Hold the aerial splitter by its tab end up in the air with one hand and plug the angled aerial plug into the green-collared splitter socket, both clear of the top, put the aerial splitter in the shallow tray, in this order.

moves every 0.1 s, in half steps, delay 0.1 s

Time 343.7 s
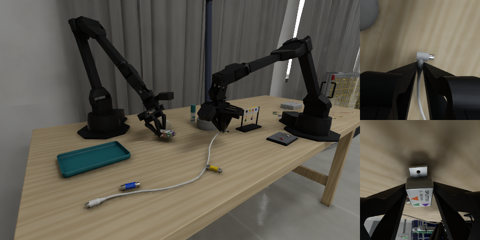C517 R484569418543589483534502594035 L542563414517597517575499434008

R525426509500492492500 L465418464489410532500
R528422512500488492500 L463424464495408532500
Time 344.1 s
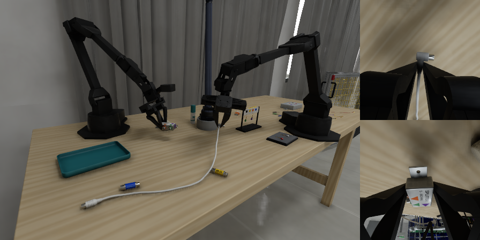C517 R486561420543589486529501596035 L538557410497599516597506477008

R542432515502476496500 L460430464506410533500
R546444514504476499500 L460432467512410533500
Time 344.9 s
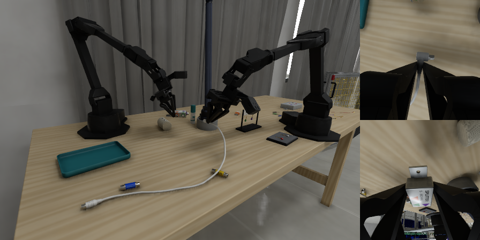C517 R497550423544590499505499600035 L526550401460591513570521568008

R540484478502490496500 L454442481537422533500
R536486477 L455446490538430531500
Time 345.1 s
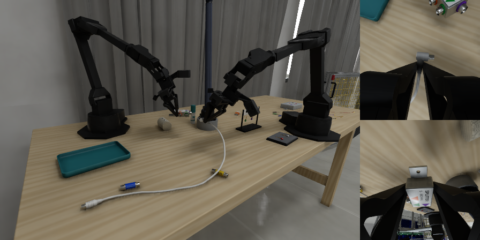C517 R500549422544590501501498600035 L523549399451586512551517584008

R530488477 L459454500535440528500
R526490478 L463468510529454522500
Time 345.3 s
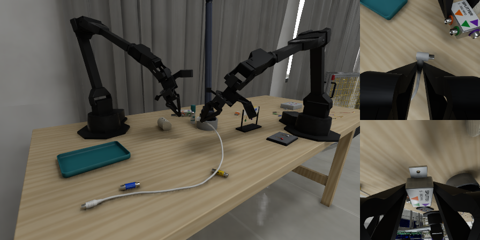C517 R502548420545589502499498600035 L519548398444582511533510594008

R523490481500500497500 L466482519521468516500
R519490485 L474484519513482510500
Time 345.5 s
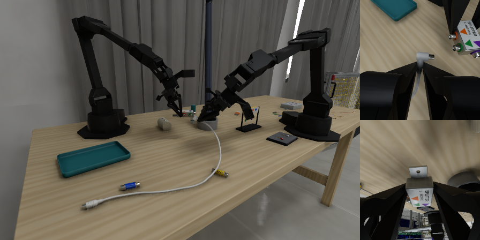C517 R503548419545589503499498600035 L517548399439579510521503598008

hold
hold
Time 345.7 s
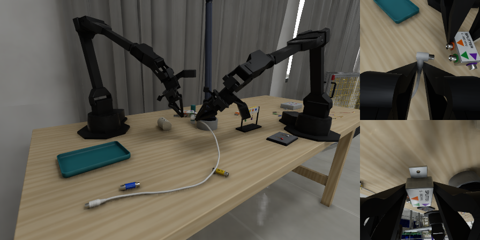C517 R504548418545589503499498600035 L515547400437577510516500599008

hold
hold
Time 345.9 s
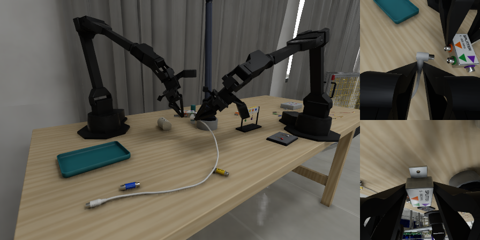C517 R504548418545589503499498600035 L515547401437577510516500599008

hold
R507484490497502494500 L497486506497504503500
R509480486495504491500 L500480508497506503500
R510478482 L503482514497510500500
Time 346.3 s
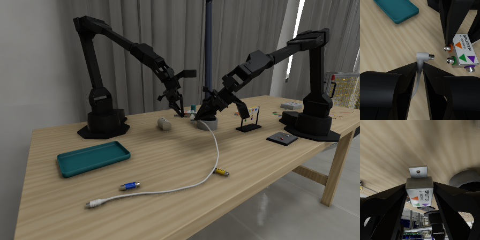C517 R504548417545589503499498600035 L515547401437577510516500599008

R510476482493506490500 L504484516497510497500
R510476482 L505484514
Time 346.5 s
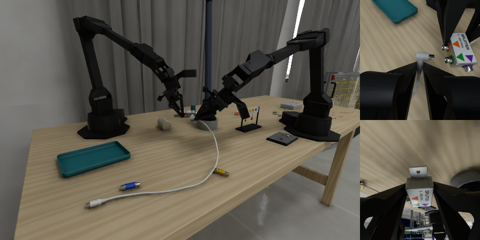C517 R504548417545589502500498600035 L515548401437577511518500598008

R510476485496506490500 L503482511497506500500
L500480508
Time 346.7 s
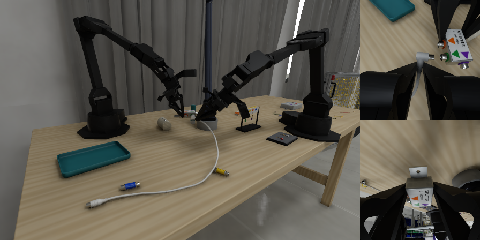C517 R505548416546589500501499600035 L516548402439579512520500598008

R509478489 L500480508499504501500
hold
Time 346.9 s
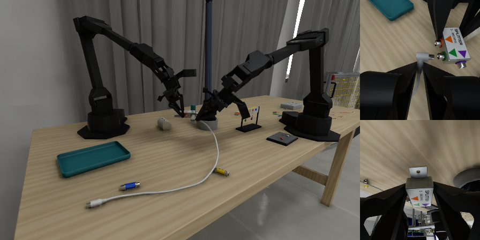C517 R505548415546589500501500600035 L516549403440579513521500598008

L500478506
hold
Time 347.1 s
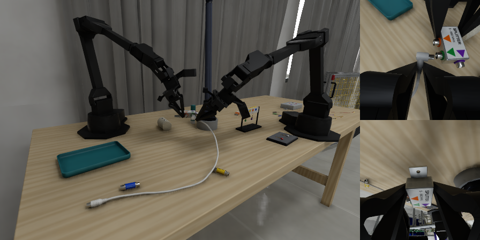C517 R505548415547588499502500600035 L516549403441579513522500598008

hold
hold
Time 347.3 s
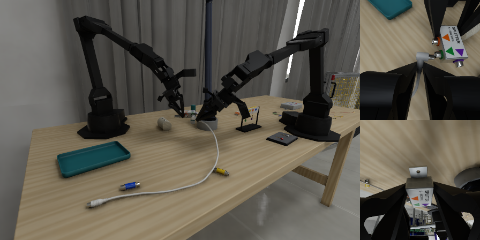C517 R505548415547588499502500600035 L516549403441579513522500598008

hold
R509478495496500493500 L496476504
R510478493 L493476507500500506500
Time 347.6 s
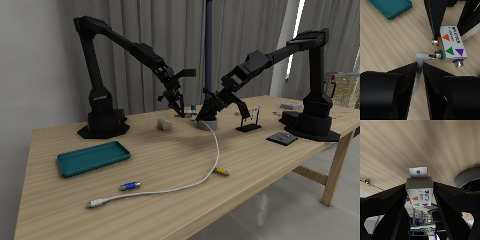C517 R505548415547588499502500600035 L516549403441579513522500598008

R510478490495502491500 L493476513500502506500
R509476489 L493478518
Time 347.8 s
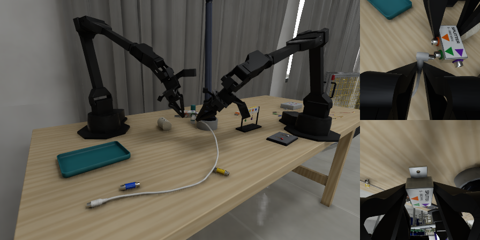C517 R505548415547588499502500600035 L516549404441579514522500598008

R510476490 L491478517500504506500
R512476492497502491500 L491478517
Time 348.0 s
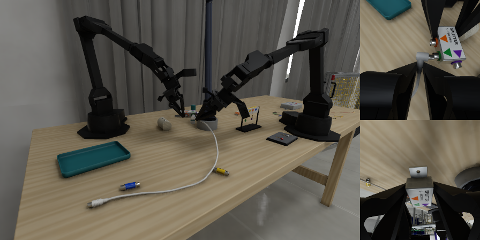C517 R505548414547588499502500600035 L516549404441579514522499598008

R513476493496502490500 L490476518
L490476518500502506500
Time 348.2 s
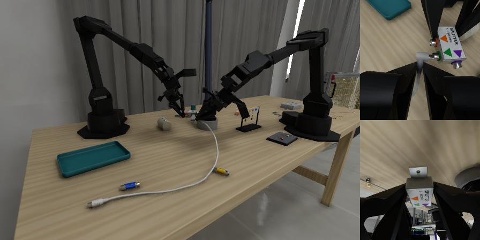C517 R505548414547588499502500600035 L516549404441579514523500597008

R514474492 L488476517501500507500
R513474490497504489500
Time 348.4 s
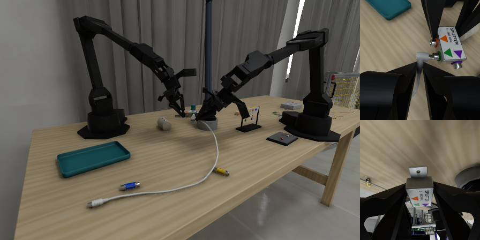C517 R506547414548588498502500600035 L516549404440579514522500597008

R509476486500508492500 L493478513503498506500
R507476485500510492500 L494478511503498503500
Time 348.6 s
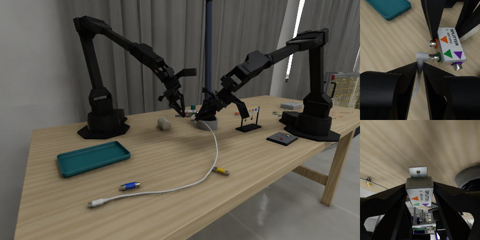C517 R506547414548588499503500600035 L516549404440579514522500597008

R505476485 L497480511
R506478486
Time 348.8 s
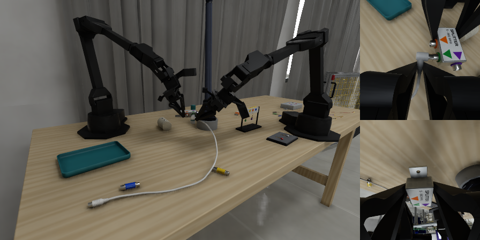C517 R506547414548588499505499600035 L516549404440579514521499598008

R506478486499506493500
hold
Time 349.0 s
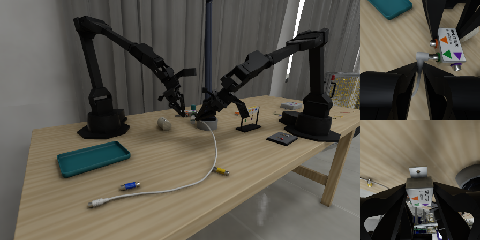C517 R506547414548588499505499600035 L516549404440579514520498598008

hold
R505476482500512492500 L493478518
R505476476503518492500 L490478524500502506500
R502476470506524492500 L486478535500504506500
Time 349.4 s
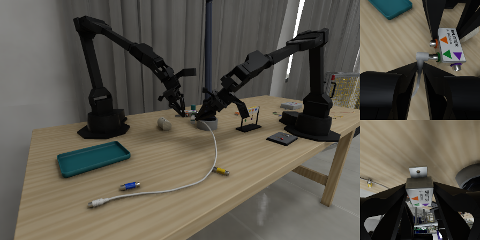C517 R506547414548588499506498600035 L516549404440579514520498598008

R499476465506526492500 L483478546501506507500
R498478463506526492500 L482478559503510506500
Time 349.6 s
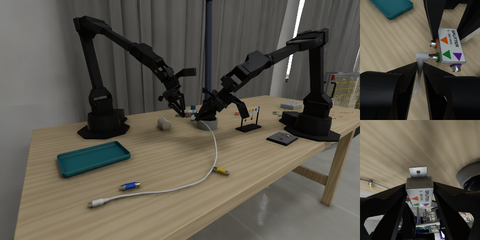C517 R506547414548587499509496600035 L516549404440579513519498598008

R495478460504526493500 L481478567
R494478459503524494500 L480476575504514504500
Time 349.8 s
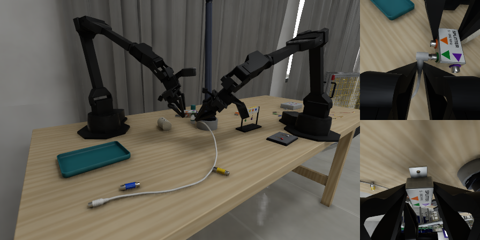C517 R506547413549587499513494599035 L515549403439578512518499598008

R492480457 L478474582
R494480459 L477474583503516506500
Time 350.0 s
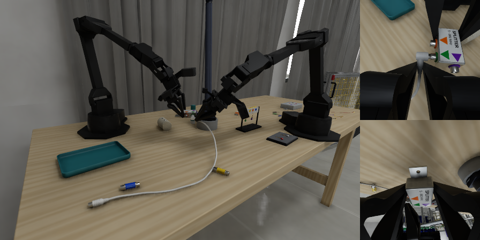C517 R506547413549587499516492598036 L515549403439578512518498598008

R497478462496514496500 L478474584503518506500
R499478465493512493500 L481478582501520504500
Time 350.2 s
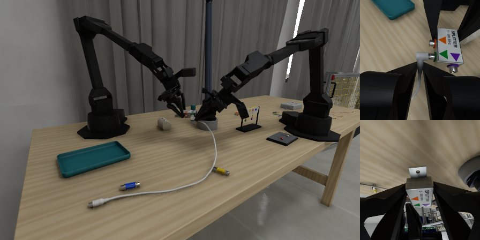C517 R505547413548587499517492598036 L515549404439578512518498598008

R502476462492510491500 L484480582500522503500
R504474460493514490500 L486480577
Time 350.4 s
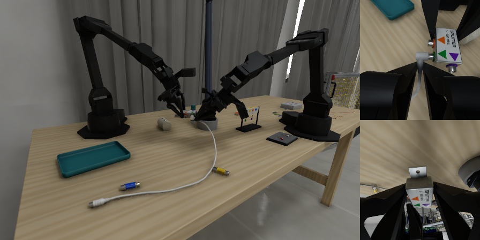C517 R505547413548588499516492598036 L515549404439578512518498598008

R504474458495516491500 L487480573503518503500
hold
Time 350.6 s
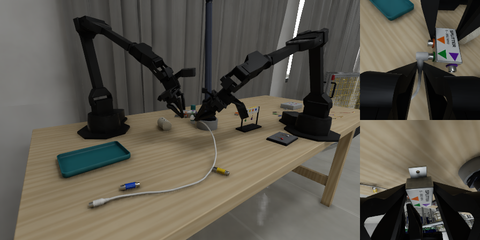C517 R505547413548588499516492598036 L515549404439578512519499598008

R502474456496516490500 L488480572504516502500
hold
hold
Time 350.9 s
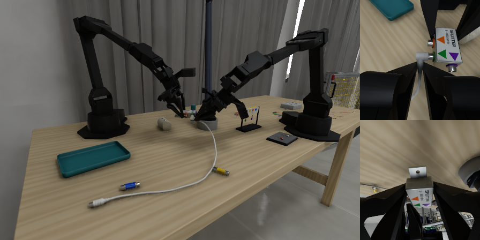C517 R505547413548588499517492598036 L515549404439578512519499598008

R502476465493510493500 L487478556503512503500
R502478473493506493500 L491476542503508503500
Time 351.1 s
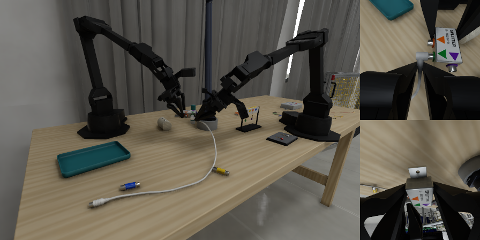C517 R505547413549587499517491598036 L515549404439578513519499598008

R503480480493504496500 L492474527504504504500
R505480487494502494500 L494472511504500504500
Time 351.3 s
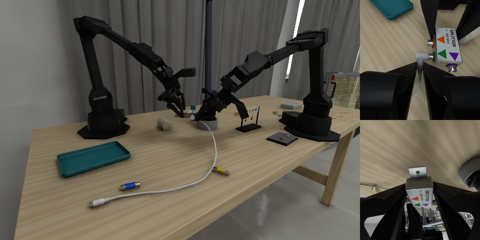C517 R505547413548587499516492598036 L515549404439579513519499598008

R506480494494500494500 L496468496504494504500
R508480500496498493500 L499466482503490506500
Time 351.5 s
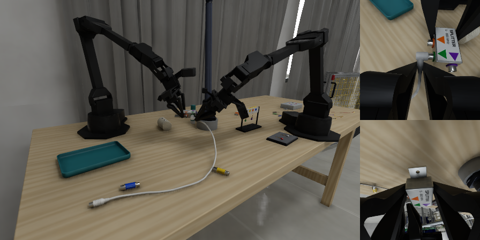C517 R505547413548588499516492598036 L515549404439578513518498598008

L498466477
R508482503 L498466477
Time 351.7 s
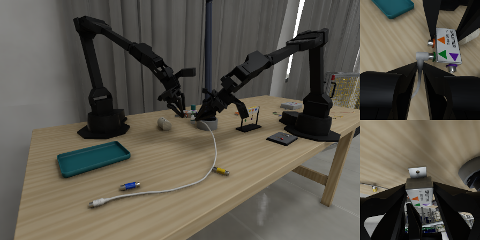C517 R505547413548588499516493599036 L516549404440579513517496599008

R507482502 L495468486498498507500
R506482500499500496500 L493468496496500507500
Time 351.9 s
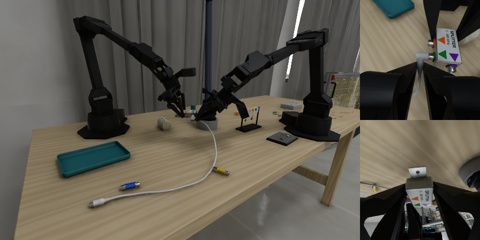C517 R505547413549587498516493598036 L516549404440579513517496599008

L493470498496502507500
hold
hold
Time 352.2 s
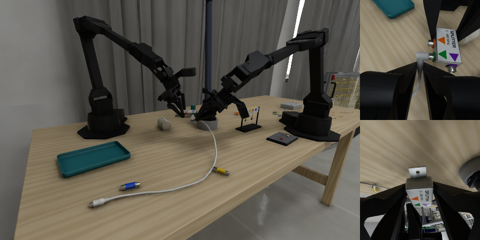C517 R505547413549587498516493598036 L516549404440579514517496598008

L492470497496500507511
hold
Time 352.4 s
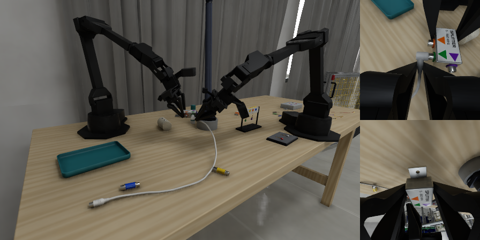C517 R505547413549587499516493599036 L516549404440579514518497598008

hold
hold
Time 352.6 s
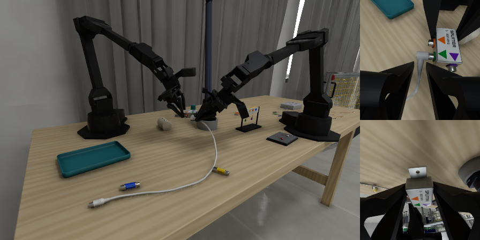C517 R505547413548588499516493598036 L516549404440579513518497598019

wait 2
L496466498
L510448496
L527428494497498508500
L555408497
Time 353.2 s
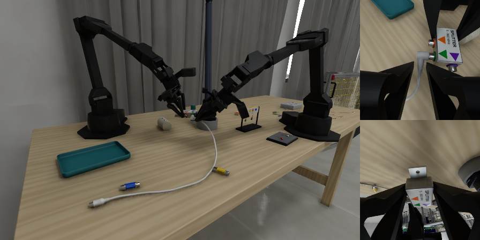C517 R505547413548588499516493598036 L516549404440579513518497598019

R502480496 L578390503
R479476487496496493500 L595388512
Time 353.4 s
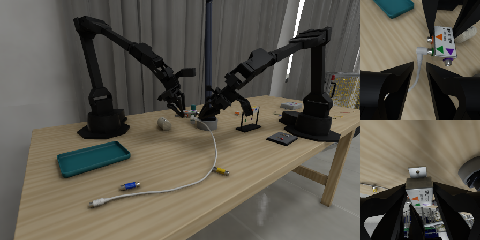C517 R505547413548588499516493598036 L520546404440579513517496598019

R451468475494490494500 L601396519498500510500
R412466457492482494500 L601408525
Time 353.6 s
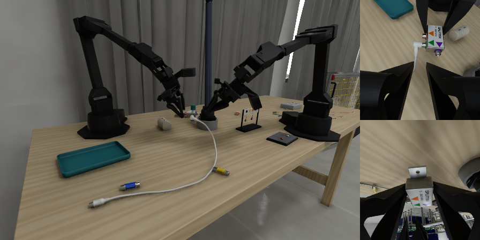C517 R504547412548588499514493599036 L527540404440579513517497599019

R384466442493476496500 L593422528
R362472430492468497500 L580434526
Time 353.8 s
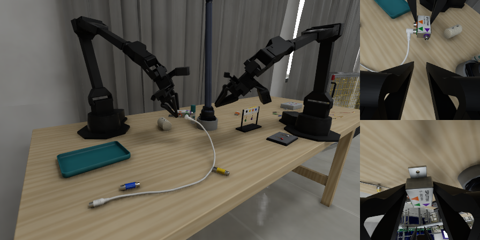C517 R497546409548588501508495600036 L534535406439578514517496598019

R349480423493464498500 L565446524
R346490417494458500500 L543456517
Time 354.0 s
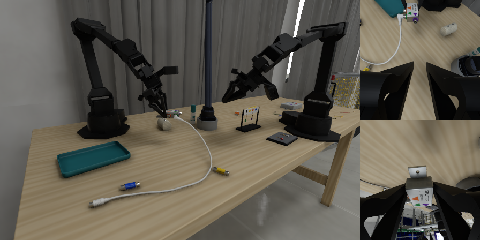C517 R487545404547588504498497600036 L540533408439578514517496598019

R345502413497456503500
R342510413499452501500 L513468505497500506500
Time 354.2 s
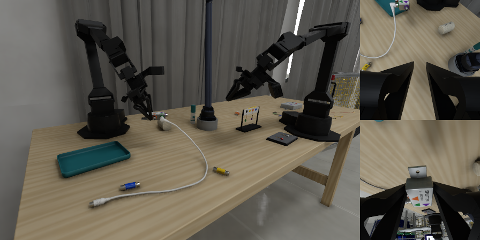C517 R475545398545589508485498599036 L543532409439578513517496598019

R342520410499452501500
R342530413499450499500
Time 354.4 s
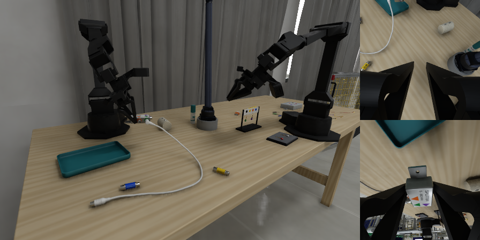C517 R463546391543589514471499596036 L544531410439578514517496598019

R345542416497450497500
R359558425497456497500
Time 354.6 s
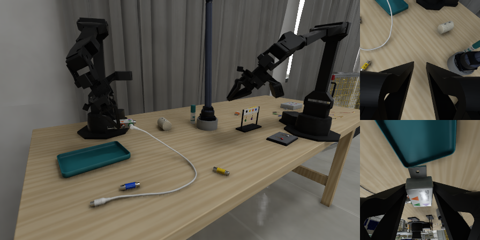C517 R451549385540589519457500590036 L544532410439578514517496598019

R378574434497466497500
R412584454500480497500
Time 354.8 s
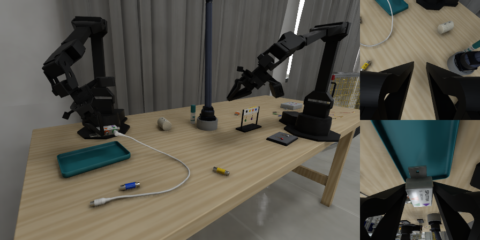C517 R440554380538589524446501584036 L544532410439578514517496598019

R443582472501492499500
R469560485
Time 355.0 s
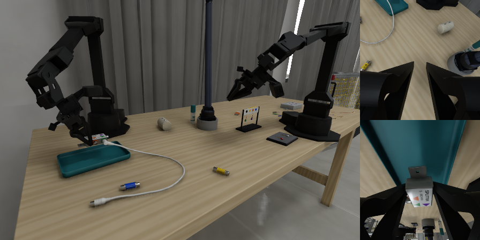C517 R434560377538589527441501580036 L544532410439578514517496598019

hold
R494516497
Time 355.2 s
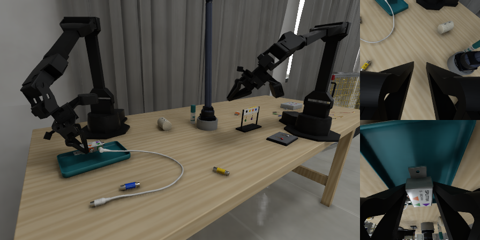C517 R431565375538589527440501580036 L544532410439578514517496598019

hold
R499504501
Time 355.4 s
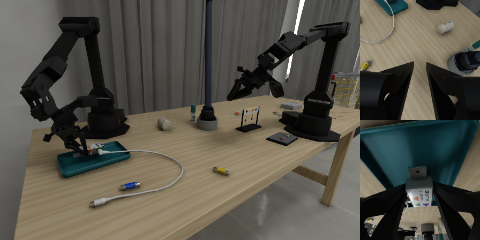C517 R431566375537589527441501580036 L544532410439578514517496598019

R496510504501500501500
R493516504501500504500
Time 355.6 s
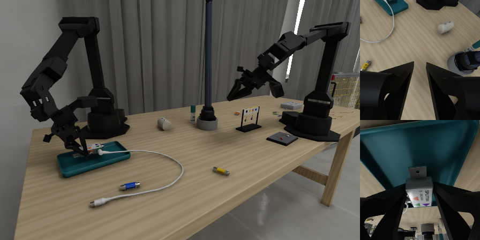C517 R431566375537589527441501580036 L544532410439578514517496598019

R490526504503498506500
R491532503
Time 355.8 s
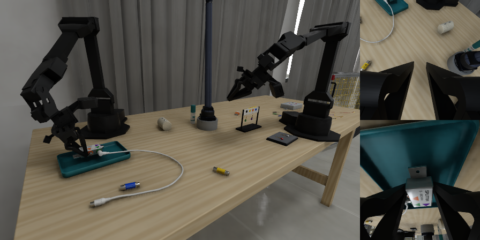C517 R431568376536589527440500580036 L544532410439578514517496598019

R494532503
R499528501500500500500
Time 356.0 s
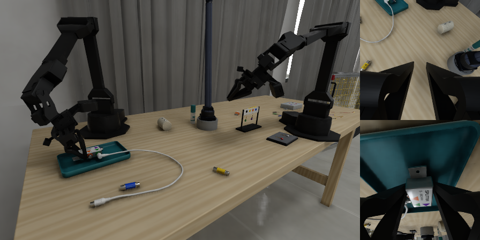C517 R430570376535589528440498580036 L544532410439578514517496598019

R500520500
hold
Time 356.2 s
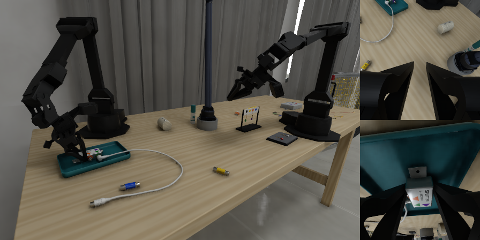C517 R430571376535589528440499580036 L544532410439578514517496598019

hold
hold
